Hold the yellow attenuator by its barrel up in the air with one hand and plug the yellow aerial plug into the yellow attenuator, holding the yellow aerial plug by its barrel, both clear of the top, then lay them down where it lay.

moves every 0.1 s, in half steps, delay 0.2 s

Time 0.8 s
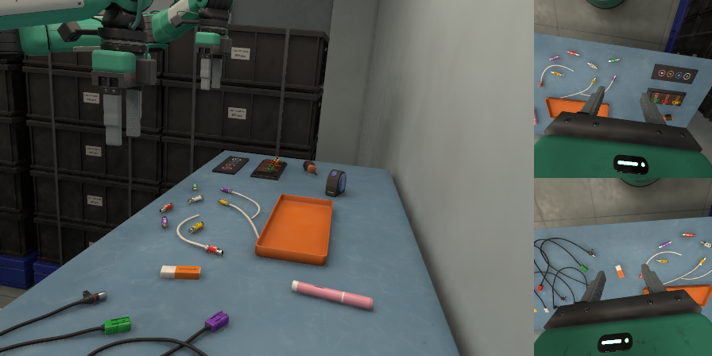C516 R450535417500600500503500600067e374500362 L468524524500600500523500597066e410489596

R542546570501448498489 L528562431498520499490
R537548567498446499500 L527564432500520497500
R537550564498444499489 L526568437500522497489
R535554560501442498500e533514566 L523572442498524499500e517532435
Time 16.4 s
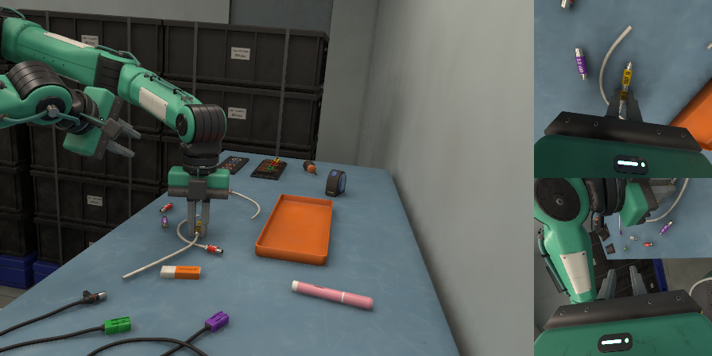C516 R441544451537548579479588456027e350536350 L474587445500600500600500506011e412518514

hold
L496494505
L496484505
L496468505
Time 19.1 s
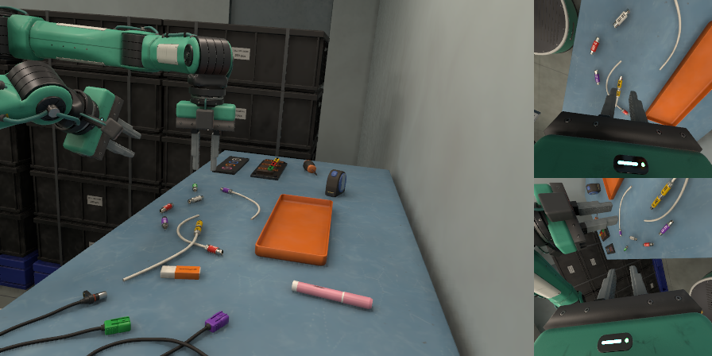C516 R442544451537548579479588456027e350536350 L474557461500600500600500506023e420502537

hold
hold
hold
hold
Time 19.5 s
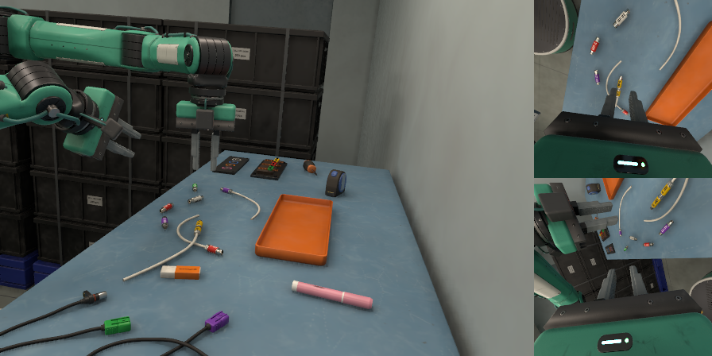C516 R442544451537548579479588456027e350536350 L474557461500600500600500506023e420502537

done
